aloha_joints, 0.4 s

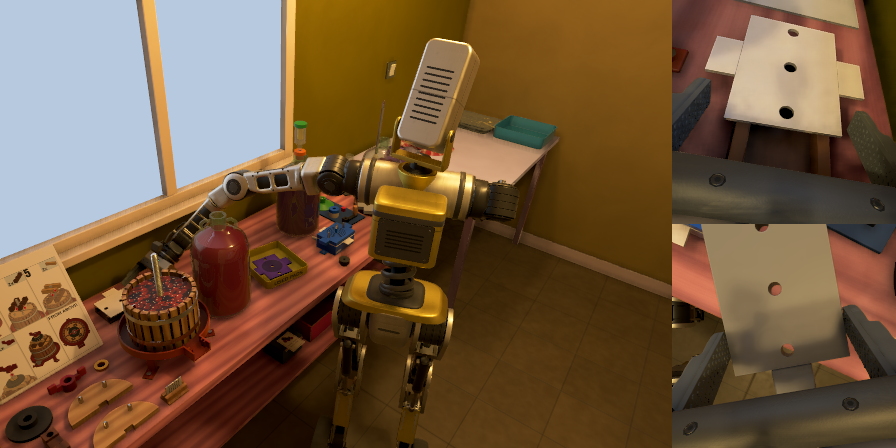R joints 58 0 -57 64 -113 84 -52, 485 92 141, -9 43 -90, 98 22 0, 89. L joints 14 76 -120 41 105 -44 -45, -140 774 35, -79 37 -49, 42 91 0, 110. Torso joints 443. Base. Camera -1122 -25 999, 84 17 -52, 23 -97 7
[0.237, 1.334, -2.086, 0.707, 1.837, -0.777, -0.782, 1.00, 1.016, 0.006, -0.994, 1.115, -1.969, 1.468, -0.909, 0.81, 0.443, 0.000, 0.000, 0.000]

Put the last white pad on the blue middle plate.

[0.233, 1.330, -2.084, 0.696, 1.846, -0.778, -0.791, 0.75, 1.016, 0.006, -0.993, 1.117, -1.967, 1.468, -0.909, 0.72, 0.443, 0.000, 0.000, 0.000]
